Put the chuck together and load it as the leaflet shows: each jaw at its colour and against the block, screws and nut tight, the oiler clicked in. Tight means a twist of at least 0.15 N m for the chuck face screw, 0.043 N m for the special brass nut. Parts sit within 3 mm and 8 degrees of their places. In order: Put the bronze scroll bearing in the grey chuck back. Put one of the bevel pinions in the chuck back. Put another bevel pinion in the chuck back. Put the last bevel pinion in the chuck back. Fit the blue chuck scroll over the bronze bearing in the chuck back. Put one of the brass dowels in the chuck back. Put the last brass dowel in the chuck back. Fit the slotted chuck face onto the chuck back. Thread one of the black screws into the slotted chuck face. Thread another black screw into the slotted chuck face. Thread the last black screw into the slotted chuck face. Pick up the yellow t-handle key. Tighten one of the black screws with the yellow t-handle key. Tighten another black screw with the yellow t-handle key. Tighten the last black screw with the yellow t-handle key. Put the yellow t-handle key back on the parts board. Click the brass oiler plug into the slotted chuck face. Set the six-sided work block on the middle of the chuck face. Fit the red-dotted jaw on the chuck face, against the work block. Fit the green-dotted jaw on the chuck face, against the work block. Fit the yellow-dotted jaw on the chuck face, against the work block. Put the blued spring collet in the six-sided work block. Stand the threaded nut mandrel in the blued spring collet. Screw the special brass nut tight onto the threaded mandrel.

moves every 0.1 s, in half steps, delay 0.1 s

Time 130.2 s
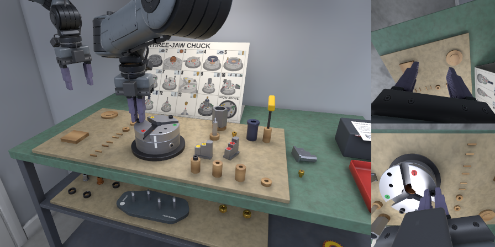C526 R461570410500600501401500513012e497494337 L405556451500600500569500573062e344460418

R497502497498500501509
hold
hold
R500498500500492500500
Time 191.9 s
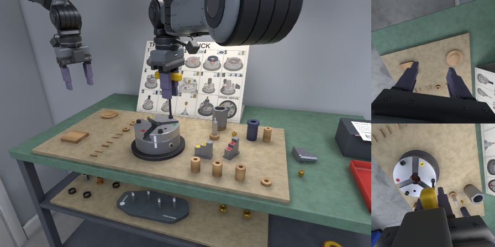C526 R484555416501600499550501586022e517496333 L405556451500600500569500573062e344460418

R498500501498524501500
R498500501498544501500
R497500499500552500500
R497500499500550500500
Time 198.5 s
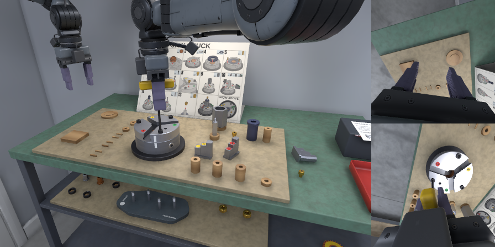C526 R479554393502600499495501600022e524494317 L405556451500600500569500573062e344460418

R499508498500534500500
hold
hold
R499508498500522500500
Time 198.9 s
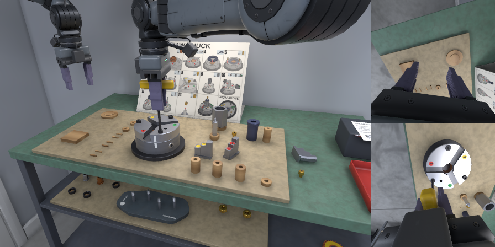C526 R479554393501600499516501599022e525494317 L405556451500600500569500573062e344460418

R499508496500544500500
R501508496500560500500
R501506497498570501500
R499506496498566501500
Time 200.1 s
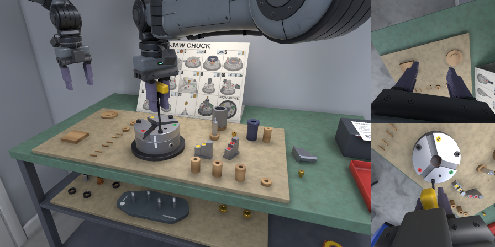C526 R479555393500600499586501552022e528494317 L405556451500600500569500573062e344460418

R500500500498532501500
R500500500
hold
R500500500498504501500
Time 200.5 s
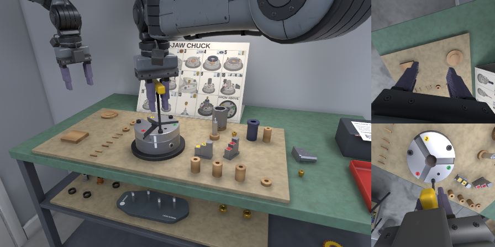C526 R478555393499600499593501536022e528494318 L405556451500600500569500573062e344460418

R500500500498508501500
R500500500498524501500
R500500500498544501500
R500500500500552500500
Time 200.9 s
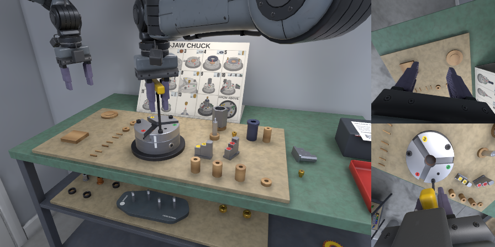C526 R478555393499600498597501525023e528494318 L405556451500600500569500573062e344460418

R500500500500550500505
R500500500498534501500
R500500500499514503505
hold
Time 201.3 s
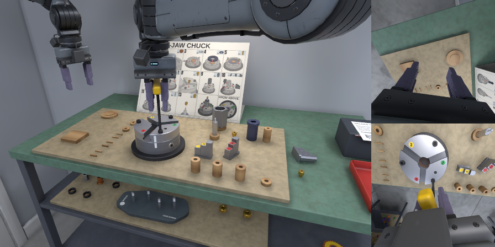C526 R478555392499600498600501499024e528494318 L405556451500600500569500573062e344460418

hold
hold
hold
R501500502500486500500
R501500502500470500500
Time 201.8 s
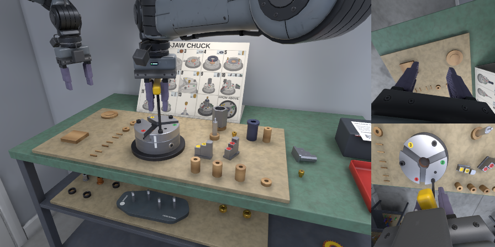C526 R478555392499600498600501500024e528494318 L405556451500600500569500573062e344460418

R500500500500476500500
R499500498500492500505
hold
hold
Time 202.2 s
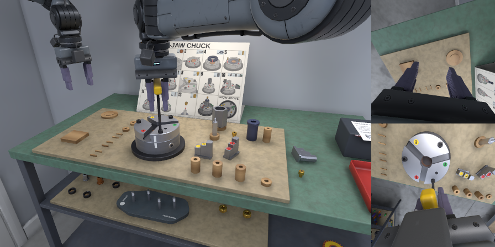C526 R478555393499600499599501514023e528494318 L405556451500600500569500573062e344460418

R500500500500498500500
hold
hold
R500496500500500500490
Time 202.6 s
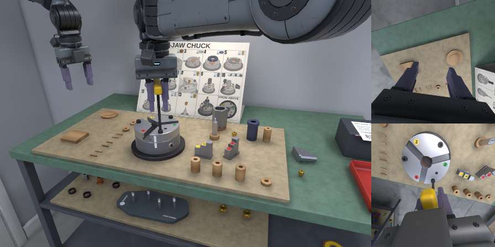C526 R478555393499600499599501514022e528494318 L405556451500600500569500573062e344460418

R500492500
hold
hold
hold
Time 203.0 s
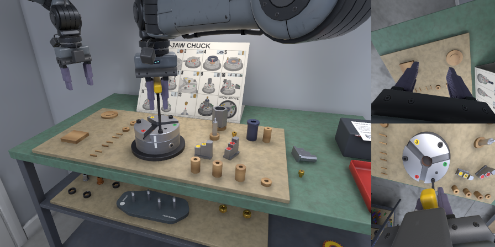C526 R478554393499600499599501514022e528494318 L405556451500600500569500573062e344460418

R497482503500488500500
R496466506500472500500
R491476512500442500500
R487494517500412500500
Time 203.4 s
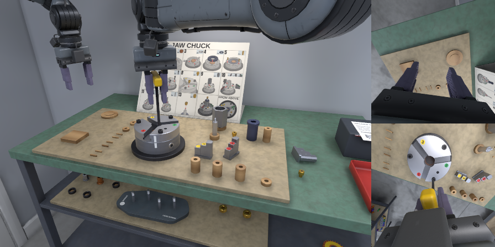C526 R477549394500600499593501538022e527494319 L405556451500600500569500573062e344460418

R482502521500396500500
R483504523500392500500
R483504523500390500500
R483502523500390500500
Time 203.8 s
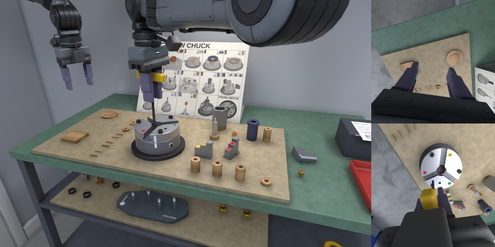C526 R474550399501600499535501594022e521495323 L405556451500600500569500573062e344460418

R483502523500390500500
R483502525500390500500
R485504524500390500500
R483504523500390500500e482502527
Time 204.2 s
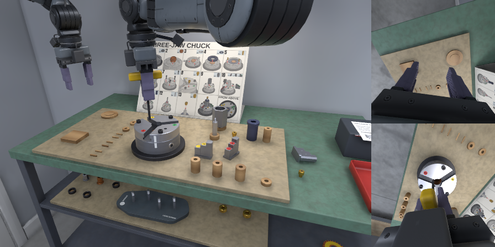C526 R470551403502600500463501593022e517496328 L405556451500600500569500573062e344460418

R483502523500390500500
R483502523500390500500
R483502523500390500500
R483502523500392500500
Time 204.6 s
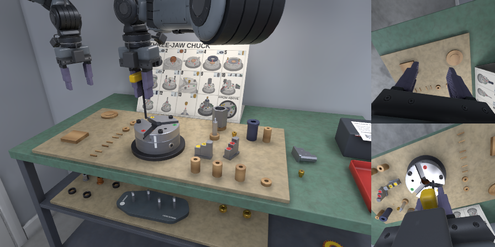C526 R466552409502600501403501523022e511496336 L405556451500600500569500573062e344460418

R484502520500402500500
R487502517500418500500
R493502509500454500500
R497500503500486500500
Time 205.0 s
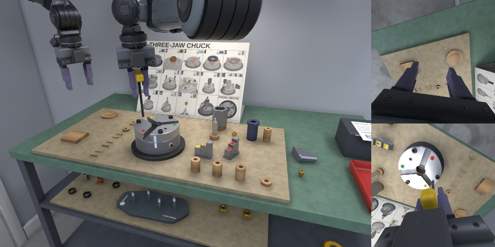C526 R463552413501600502406502465022e507496343 L405556451500600500569500573062e344460418

hold
R500500500500500500500
R499500498500500500505
R495500493
R490502489498500501500
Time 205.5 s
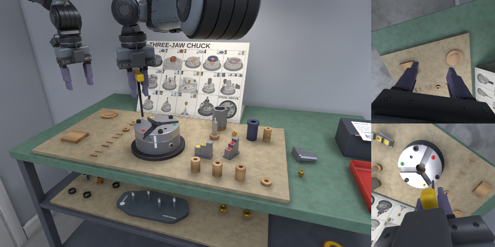C526 R463552412501600502407502464022e507496343 L405556451500600500569500573062e344460418

R487502488
R488502489
R494502494
R497502499501500502500
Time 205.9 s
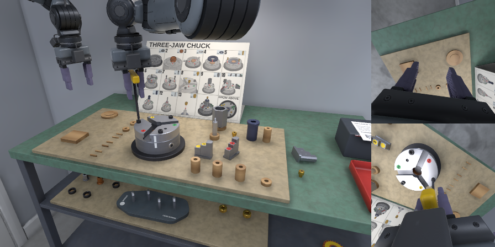C526 R461553410501600501407501464022e507496342 L405556451500600500569500573062e344460418

R500504500
R500508500500504500500
R500508500500520500500
R500504500500538500500
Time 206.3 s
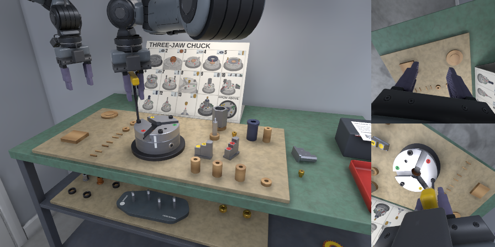C526 R461554410500600502405501470022e509496343 L405556451500600500569500573062e344460418

R502504499500562500500
R502504499500582500500
R502504499500592500500
R502504499500596500500
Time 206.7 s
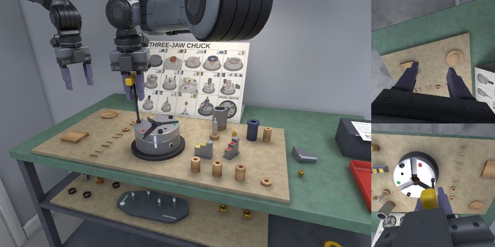C526 R461554410501600501403501526022e511496341 L405556451500600500569500573062e344460418

R501506497500596500500
R501506497501594502500
R501506497501594502500
R501506497500594500500
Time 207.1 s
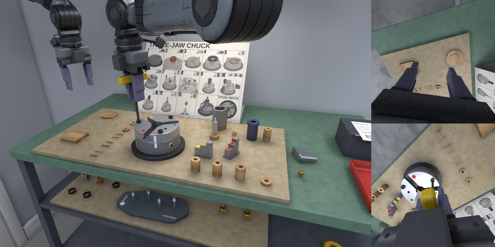C526 R461554410502600501445500583022e513496339 L405556451500600500569500573062e344460418

R501508497498582501500
R501508497498564501500
R499508498500538500500
hold
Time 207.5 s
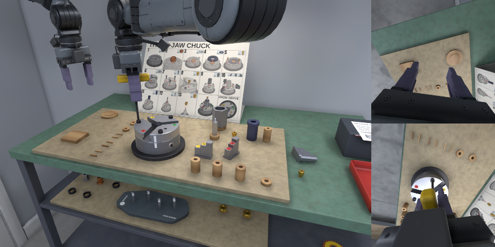C526 R461554410502600499489501599022e514496338 L405556451500600500569500573062e344460418

hold
R499508498501520502500
R499508496501544502500
R499508496500560500500
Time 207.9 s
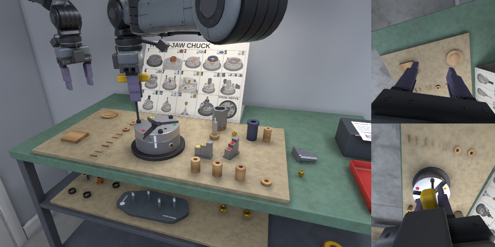C526 R461554410502600499500501600022e514496338 L405556451500600500569500573062e344460418

R501508497500570500500
R501506497500564500500
R501504497500550500500
R500500500500528500500
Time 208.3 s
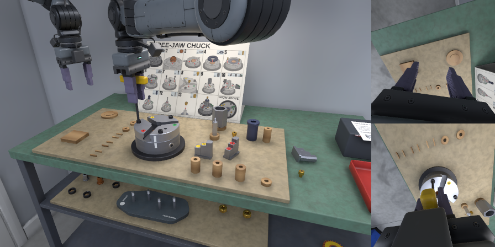C526 R461555410501600499546500589022e515496338 L405556451500600500569500573062e344460418

R500500500500512500500
hold
hold
R500500500500522500500
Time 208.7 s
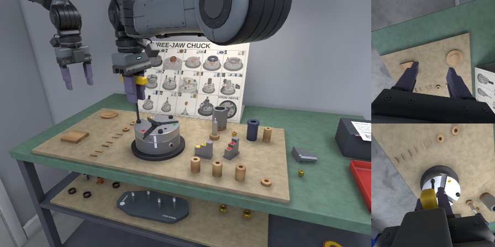C526 R461555410501600499553501585022e515496338 L405556451500600500569500573062e344460418

R500500500500544500500
R500500500500550500500
R500500500498548501500
R500500500498532501500
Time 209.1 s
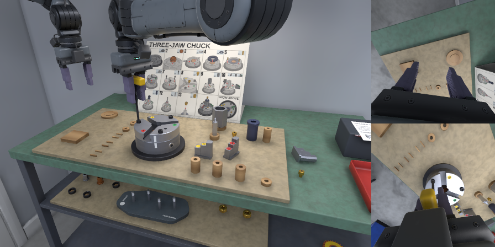C526 R461555409500600499577501563023e515496338 L405556451500600500569500573062e344460418

R500500500500514500505
hold
hold
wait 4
R500500500500524500500
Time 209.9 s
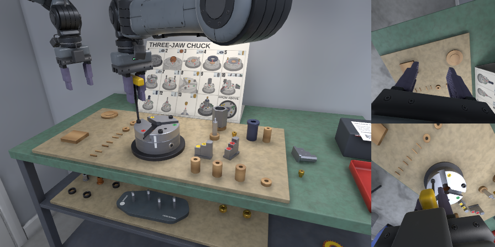C526 R461555409500600499580501560023e515496338 L405556451500600500569500573062e344460418

R500500500500546500500
R500500500498556501505
R500500500498552501505
R500500500498534501505
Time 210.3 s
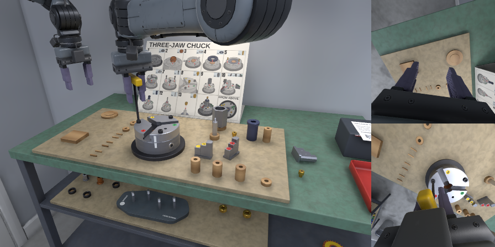C526 R461555409500600499594501534025e515496338 L404556451500600500569500573062e344460418

hold
R501500502500508500505
hold
hold
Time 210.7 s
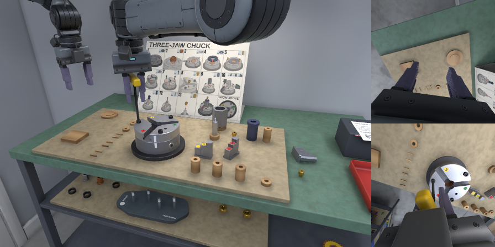C526 R461555409500600499597500525026e515496338 L405556451500600500569500573062e344460418

hold
R500500500498490501500
R501500502498476501500
R501500502500470500500
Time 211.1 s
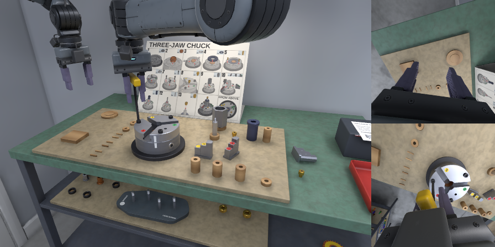C526 R461555409500600498594501534025e515496338 L405556451500600500569500573062e344460418

R500500500500472500505
R500500500500484500505
R499500498500494500500
hold
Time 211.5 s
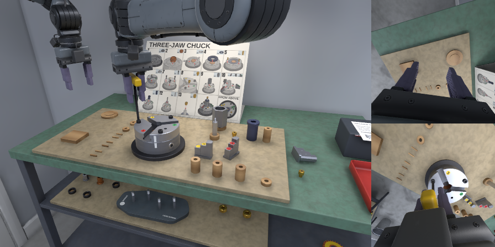C526 R461555409500600498589500546023e515496338 L405556451500600500569500573062e344460418

R500500500
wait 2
R500496500500500500490
R500492500
hold
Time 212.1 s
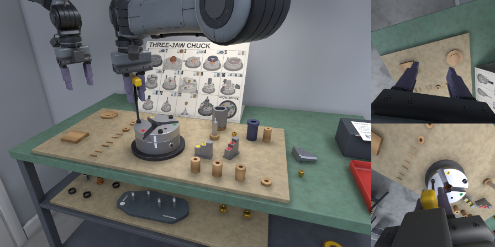C526 R461555409500600498589500546022e515496338 L405556451500600500569500573062e344460418

hold
hold
R508482499
R522466501500504500500
